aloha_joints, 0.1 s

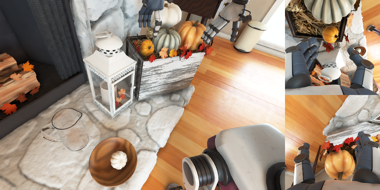R joints 165 -2 30 99 -39 -37 -36, 638 -51 693, 0 0 -100, 0 100 0, 126, tips 0 -75 145, 23 74 147, 0 74 147, -23 74 147. L joints 152 31 39 85 117 59 -129, 729 270 693, -1 4 -100, -97 -24 0, 83, tips 0 51 145, 23 -49 146, 0 -49 147, -23 -49 147. Torso joints 10. Camera 92 468 962, 64 -22 -74, -20 -97 11
[2.660, 0.542, 0.687, 1.485, 2.035, 1.029, -2.251, 0.66, 0.000, 0.051, 0.145, 0.023, -0.049, 0.146, 0.000, -0.049, 0.147, -0.023, -0.049, 0.147, 2.872, -0.042, 0.530, 1.734, -0.689, -0.650, -0.628, 1.00, 0.000, -0.075, 0.145, 0.023, 0.074, 0.147, 0.000, 0.074, 0.147, -0.023, 0.074, 0.147, 0.010]

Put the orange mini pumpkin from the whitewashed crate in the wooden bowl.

[2.632, 0.552, 0.715, 1.445, 2.052, 1.031, -2.325, 0.66, 0.000, 0.052, 0.145, 0.023, -0.050, 0.146, 0.000, -0.050, 0.146, -0.023, -0.050, 0.147, 2.871, -0.041, 0.530, 1.733, -0.689, -0.651, -0.629, 1.00, 0.000, -0.075, 0.145, 0.023, 0.074, 0.147, 0.000, 0.074, 0.147, -0.023, 0.074, 0.147, 0.010]
